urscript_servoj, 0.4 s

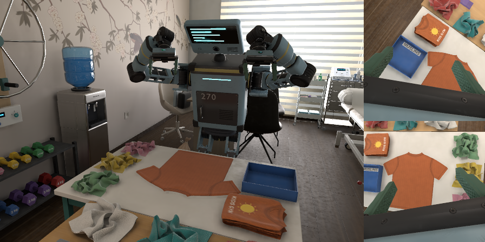R joints 114 39 -51 106 79 -107 47, 509 -191 1289, 55 16 -82, 25 -97 -2, 110. L joints 122 41 -63 101 71 -115 69, 530 264 1289, 54 19 -82, 35 -94 1, 110. Torso joints 470. Base. Camera 1695 299 1420, -91 -30 -28, -32 95 2
servoj([1.9969, 0.6772, -0.8881, 1.8450, 1.3750, -1.8712, 0.8122]) # right
rq_move(0) # right
servoj([2.1283, 0.7117, -1.0970, 1.7603, 1.2366, -2.0101, 1.2121]) # left
rq_move(0) # left
set_torso([0.470])
set_base([0.000, 0.000, 0.0000])

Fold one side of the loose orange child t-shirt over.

servoj([2.0410, 0.6867, -0.9660, 1.8662, 1.4657, -1.8817, 0.9070]) # right
servoj([2.1374, 0.7253, -1.1242, 1.7853, 1.3441, -2.0124, 1.2280]) # left
set_base([0.000, 0.001, -0.0008])
